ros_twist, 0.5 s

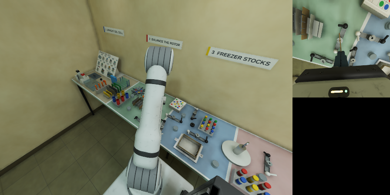R 303 -447 909, 1 0 -100, -90 -44 -1, 0. Base. Camera -23 86 1581, 48 -57 -67, -76 -64 0

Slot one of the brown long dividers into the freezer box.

twist: {linear: {x: -0.212, y: 0.047, z: 0.000}, angular: {x: 0.00, y: 0.00, z: 0.73}}
gripper: {position: 0.000}
cmd_vel: {linear: {x: 0.000, y: 0.000}, angular: {z: 0.000}}
